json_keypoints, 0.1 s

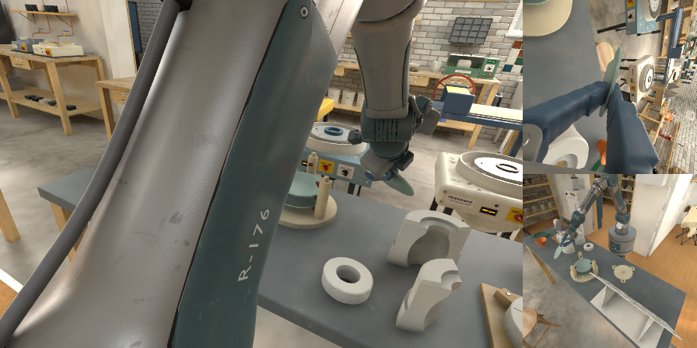R 725 -131 1027, 74 -14 -66, 54 -46 70, 3. Base. Camera 37 -90 1316, 82 34 -46, 41 -91 6
{"arm": {"points": [636.9, -114.0, 1106.5, 718.7, -125.9, 1018.8, 731.4, -136.8, 1035.2]}, "base": [0.0, 0.0, 0.000]}

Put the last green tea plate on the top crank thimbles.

{"arm": {"points": [612.5, -65.8, 1096.2, 706.6, -73.3, 1021.5, 716.4, -80.8, 1037.2]}}
